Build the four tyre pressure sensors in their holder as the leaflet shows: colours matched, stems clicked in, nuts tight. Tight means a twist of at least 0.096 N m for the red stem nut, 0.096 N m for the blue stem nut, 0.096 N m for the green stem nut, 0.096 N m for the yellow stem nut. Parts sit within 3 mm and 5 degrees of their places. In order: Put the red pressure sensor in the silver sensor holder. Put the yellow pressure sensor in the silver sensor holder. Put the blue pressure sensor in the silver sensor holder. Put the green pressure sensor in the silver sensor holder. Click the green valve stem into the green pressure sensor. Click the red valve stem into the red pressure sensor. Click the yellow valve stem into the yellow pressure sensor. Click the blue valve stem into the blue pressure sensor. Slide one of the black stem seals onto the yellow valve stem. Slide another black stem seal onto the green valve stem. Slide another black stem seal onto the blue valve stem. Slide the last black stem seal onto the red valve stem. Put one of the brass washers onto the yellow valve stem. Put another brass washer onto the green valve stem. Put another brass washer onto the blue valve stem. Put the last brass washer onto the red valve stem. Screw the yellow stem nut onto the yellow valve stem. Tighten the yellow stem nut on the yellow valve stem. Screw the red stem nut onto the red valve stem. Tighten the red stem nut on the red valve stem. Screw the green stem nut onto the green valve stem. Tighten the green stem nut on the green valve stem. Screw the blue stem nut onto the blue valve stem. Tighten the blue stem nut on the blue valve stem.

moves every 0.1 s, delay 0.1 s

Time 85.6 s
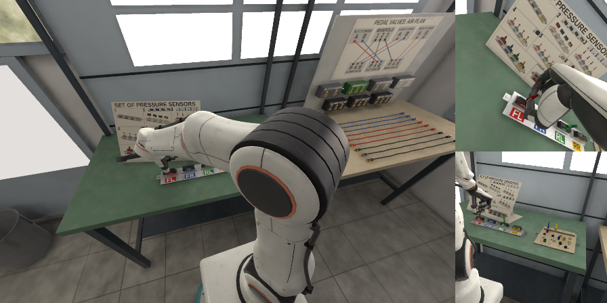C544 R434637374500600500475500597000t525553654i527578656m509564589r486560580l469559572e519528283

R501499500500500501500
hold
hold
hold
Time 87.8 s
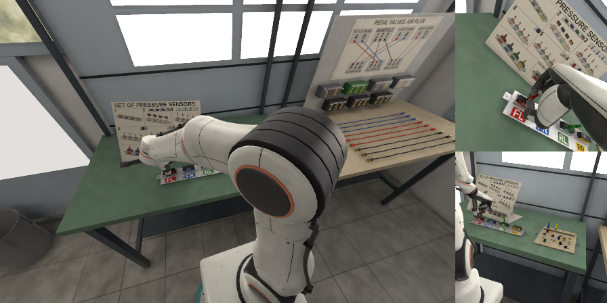C544 R435641375499600505475495597000t525553653i527578655m509564589r486561579l469559572e518528284

R501512500
R502513500
R503513500
R503513500
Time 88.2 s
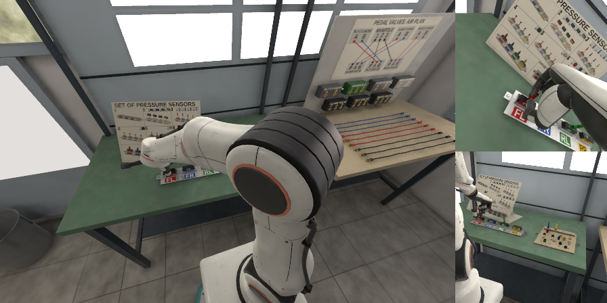C544 R434643375498600505475494597000t525553653i527578655m509564589r486561579l469559572e517528285

hold
hold
R502503499
R502498499t500506499i500495499
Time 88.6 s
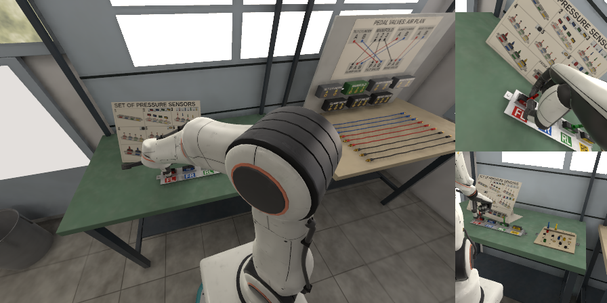C544 R435643375498600505475495597000t525553652i527578655m509564589r486561579l469559572e518528284

R502497500t500502499i500498499
Rt500499499i500500499
Rt501498499i501501499
Rt500498499i500501499
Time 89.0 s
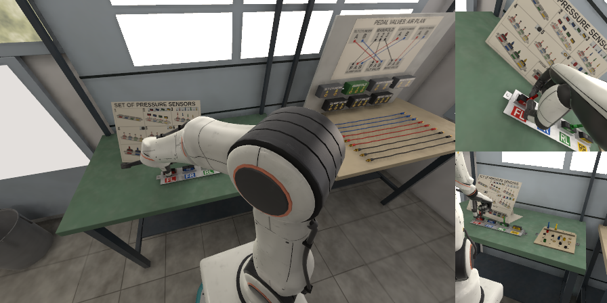C544 R435642374499600505475495597000t525551653i527579655m509564589r486561579l469559572e518528284

Rt500498499i500502499
Rt500495500i499507500m500499502r500499502l500499502
Rt500495501i499507501m500499508
Rt500497502i499506502m500499508r500499507l500499506
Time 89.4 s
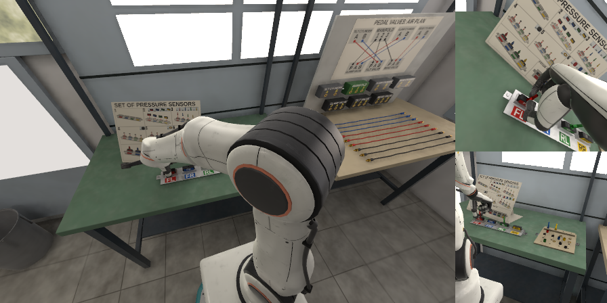C544 R435642374499600505475495597005t525547653i526584655m509563590r486560580l469559573e518528284

Ri499503501m500500509r500499505l502496506
Rm500500508r500498510l501498508
Rm500499507
Rr500499506l500501504
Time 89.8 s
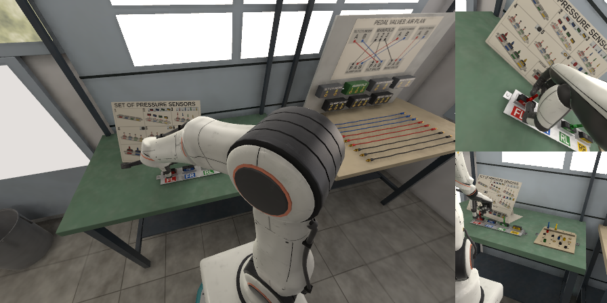C544 R435642374499600505475495597008t525545654i525588656m509562602r486558589l469555581e518528284

Rm500500502l501500503
Rr500500502
R501498500
R501489500
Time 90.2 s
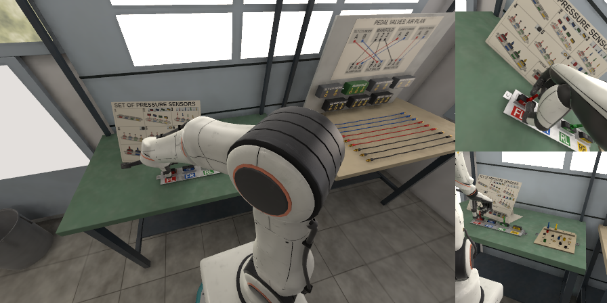C544 R435642374499600505475495597008t525545654i525588656m509562605r486557594l470556584e518528284

R502478500
R505466502
R511459505
R523460511
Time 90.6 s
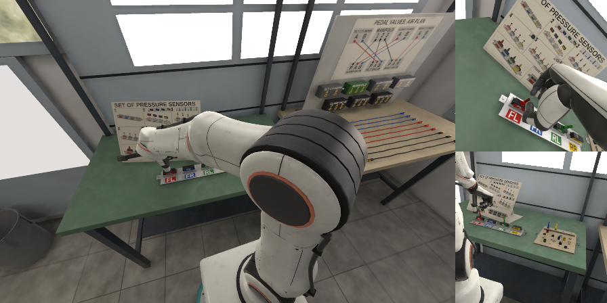C544 R437629376499600505475495597008t525545654i525588656m509562605r486557594l470556585e524527279

R534466517499500500500
R541471521
R544475523
R545479523
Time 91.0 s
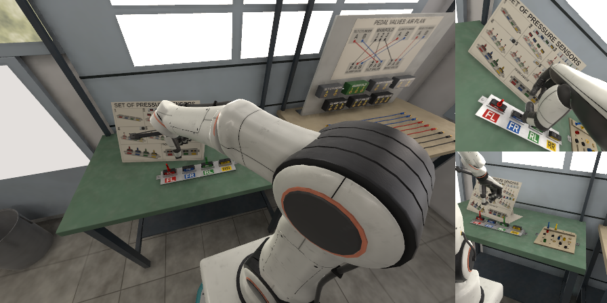C544 R453616384498600504475496597008t525545654i525588656m509562605r486557594l470556585e531527274

R545482524500500499500
R546485524
R547488524
R549492524500501499500
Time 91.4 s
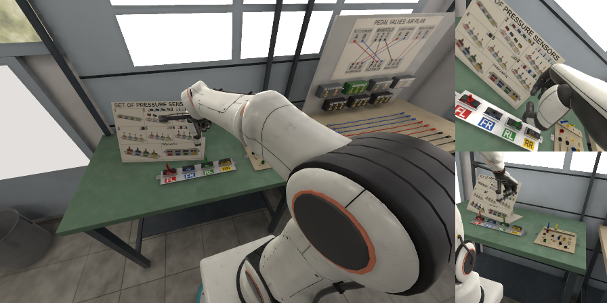C544 R473610394498600503474496597008t525545654i525588656m509562605r486557594l470556585e532527271

R549495525
R548499525499500498500
R549503524
R548506524
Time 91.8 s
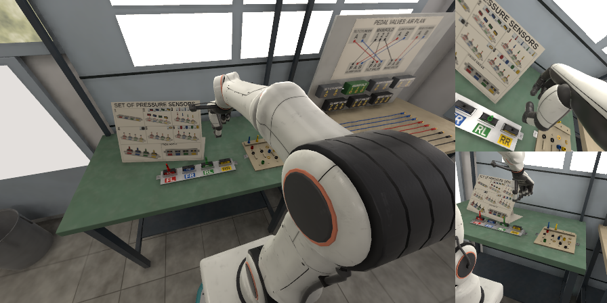C544 R494609405499600501474499597008t525545654i525588656m509562605r486557594l470556585e530527275

R548508524
R547512524
R547515523500501499500
R545518522
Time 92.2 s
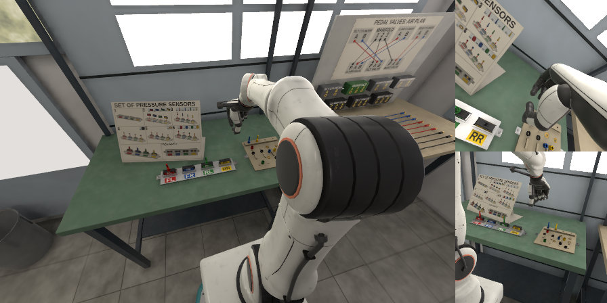C544 R514614416499600501474499597008t525545654i525588656m509562605r486557594l470556585e531527284

R545520522
R543523522
R542526521
R538527519500501499500
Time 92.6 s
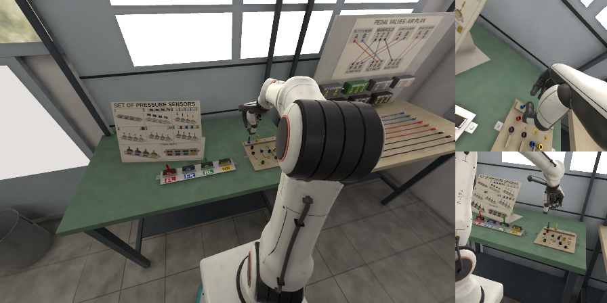C544 R533624426499600500475499597008t525545654i525588656m509562605r486557594l470556585e534530297

R535526517
R527522513
R519517508501500499500
R509508504
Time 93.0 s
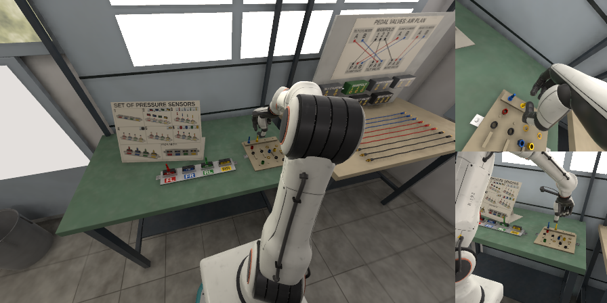C544 R545634432499600500475500597008t525545654i525588656m509562605r486557594l470556585e538534307

hold
hold
R499499498
hold
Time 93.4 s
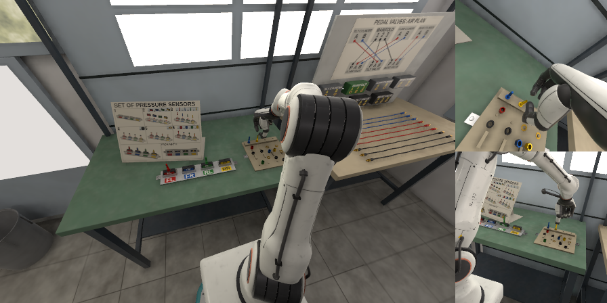C544 R546635432500600500475500597008t525545654i525588656m509562605r486557594l470556585e539534307

hold
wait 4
R499499499
hold
R499499498
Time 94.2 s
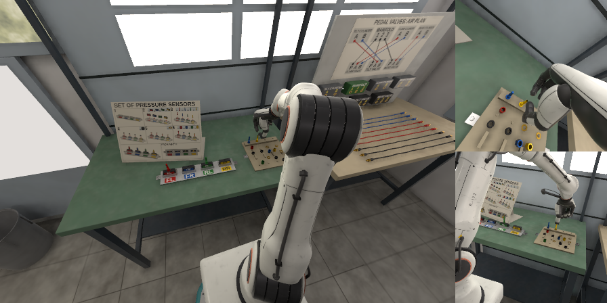C544 R545635432500600500475500597008t525545654i525588656m509562605r486557594l470556585e538534307

hold
hold
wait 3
R499506499
R499513499
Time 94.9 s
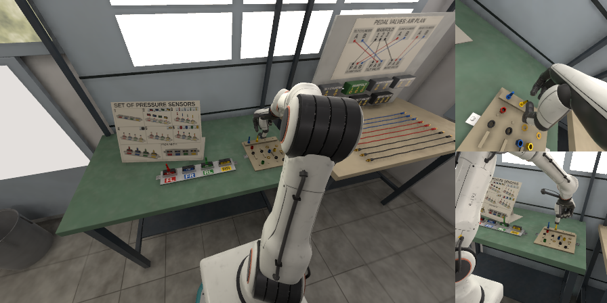C544 R545635432500600500475500597008t525545654i525588656m509562605r486557594l470556585e538534307

R499519499
R500519499
R500518499
R500514499
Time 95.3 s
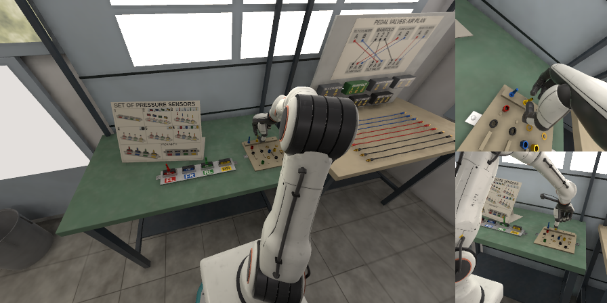C544 R545643432500600500475500597008t525545654i525588656m509562605r486557594l470556585e539535311

R500507499
R500501499
hold
Rt500502500i500498500
